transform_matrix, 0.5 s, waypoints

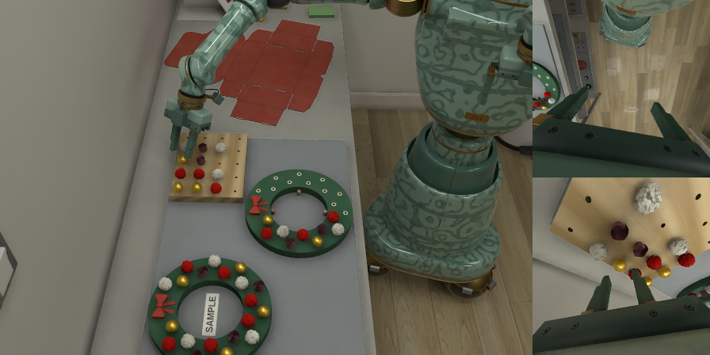R 464 -700 80, 40 -13 -91, 32 95 0, 37. L 348 28 311, 0 0 -100, 0 100 0, 110. Base. Camera 1392 -209 1105, -65 -19 -74, -28 96 0
right matrix: -0.857 0.320 0.403 0.464 0.291 0.947 -0.133 -0.700 -0.424 0.003 -0.906 0.080; gripper: 0.037
left matrix: -1.000 0.000 0.000 0.348 0.000 1.000 0.001 0.028 0.000 0.001 -1.000 0.311; gripper: 0.110
base: 0.000 0.000 0.000

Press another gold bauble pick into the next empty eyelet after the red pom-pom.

right matrix: -0.861 0.311 0.404 0.464 0.281 0.951 -0.133 -0.700 -0.425 -0.001 -0.905 0.056
left matrix: -1.000 -0.001 0.000 0.348 -0.001 1.000 0.000 0.028 0.000 0.000 -1.000 0.311
base: 0.000 0.000 0.001
